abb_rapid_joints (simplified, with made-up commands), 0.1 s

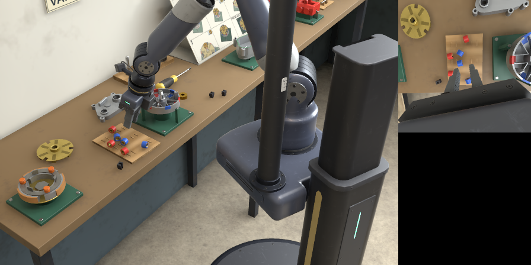R joints -51 35 105 -12 22 26, 353 340 88, 25 19 -95, 59 -81 -1, 25. Torso joints 526. Base. Camera -786 745 894, 71 -39 -58, -49 -87 -1
MoveAbsJ [-51.4,35.0,104.9,-11.9,22.4,25.7], v10, fine, tool0;
g_MoveTo 24.8;
Set_torso [525.7];
Set_base [0.0,0.0,0.0];

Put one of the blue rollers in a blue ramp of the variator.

MoveAbsJ [-53.2,38.3,104.2,-15.6,19.8,30.5], v200, fine, tool0;
